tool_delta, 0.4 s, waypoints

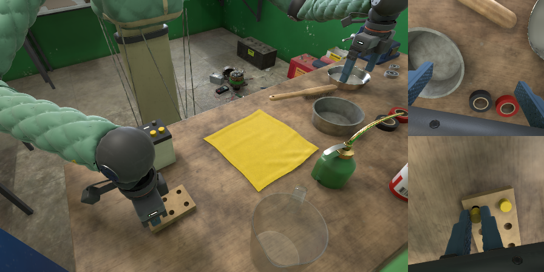R -135 472 235, 0 100 0, -51 0 86, 14. L 459 375 641, 0 100 0, 88 0 48, 110. Base. Camera 1396, -3 70 71, 100 5 0

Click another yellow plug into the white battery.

R493594390500500500486 L500500500 B500500500
